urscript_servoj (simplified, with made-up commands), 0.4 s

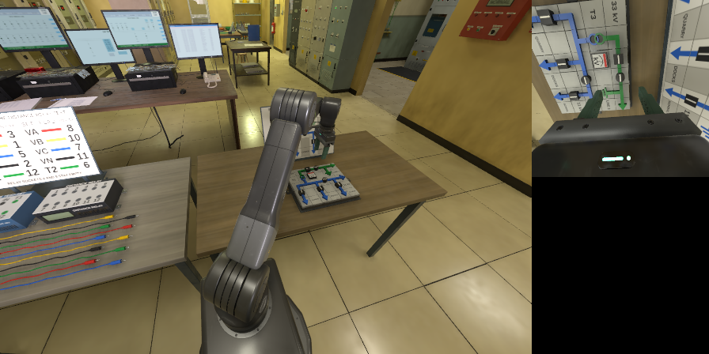R joints 40 58 42 0 80 -129, 544 -488 940, 0 0 -100, 100 -2 0, 65. Torso joints 423. Base. Head -16 43. Camera -89 -25 1469, 70 -20 -69, -28 -96 0
servoj([0.6934, 1.0037, 0.7406, -0.0028, 1.3953, -2.2475])
rq_move(104)
set_torso([0.423])
set_base([0.000, 0.000, 0.0000])
set_head([-0.2830, 0.7567])

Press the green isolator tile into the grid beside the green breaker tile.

servoj([0.6938, 0.9817, 0.6965, -0.0026, 1.4627, -2.2477])
rq_move(0)
set_base([0.000, 0.000, 0.0004])
